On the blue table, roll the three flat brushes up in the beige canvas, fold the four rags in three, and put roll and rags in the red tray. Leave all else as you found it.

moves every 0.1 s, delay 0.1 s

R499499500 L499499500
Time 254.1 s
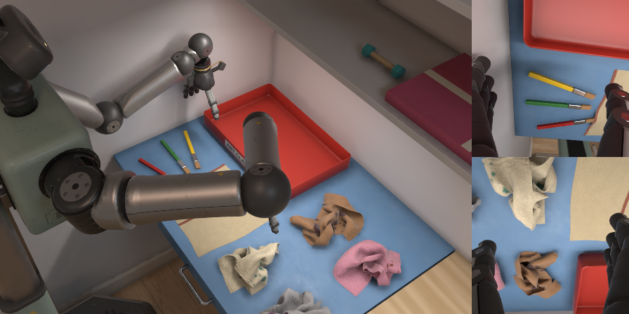C547 R520788477500600500440500580126t500425645i523574647m500574647r477574647e516688409 L477796596501600500560500420126t500576645i523426647m500426647r477426647e407769546

B500496500
B500485500
B500471500
B500458499
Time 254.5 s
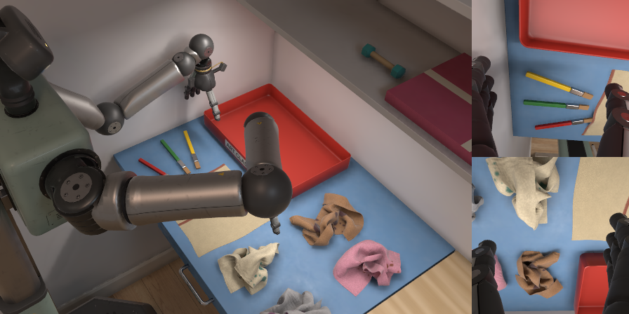C547 R522788473501600499440501580126t500425645i523574647m500574647r477574647e520688404 L480797592501600500560499420126t500576645i523426647m500426647r477426647e410768541

B500448499
B500443499
B500443499
B500447499
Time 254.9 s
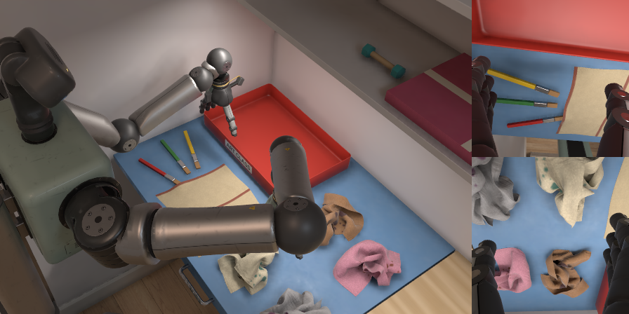C547 R538789452500600500440500580126t500425645i523574647m500574647r477574647e534688385 L496796571501600500559500420126t500576645i523426647m500426647r477426647e425768522

B500454500
B500466500
B500479499
hold
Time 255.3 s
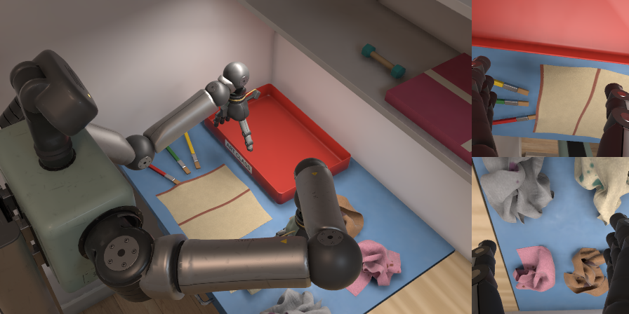C547 R548789439500600500440500580126t500425645i523574647m500574647r477574647e543688372 L506796558500600501559500420126t500576645i523426647m500426647r477426647e435768509

hold
hold
hold
hold
